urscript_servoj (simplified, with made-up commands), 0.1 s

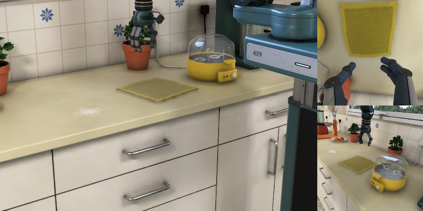R joints 76 -1 50 77 0 54 -87, 196 -529 141, 0 0 -100, 98 20 0, 52, tips 0 -38 122, 10 29 123, -10 29 123. Torso joints 811. Camera 1174 930 534, -55 -77 -33, -81 58 0
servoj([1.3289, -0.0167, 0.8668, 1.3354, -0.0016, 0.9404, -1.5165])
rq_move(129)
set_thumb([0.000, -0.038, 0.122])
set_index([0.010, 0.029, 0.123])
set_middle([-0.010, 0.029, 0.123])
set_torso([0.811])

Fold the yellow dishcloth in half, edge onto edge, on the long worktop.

servoj([1.2807, 0.0511, 0.9661, 1.2254, 0.0003, 0.9522, -1.1621])
rq_move(159)
set_thumb([0.000, -0.030, 0.122])
set_index([0.010, 0.024, 0.123])
set_middle([-0.010, 0.024, 0.123])
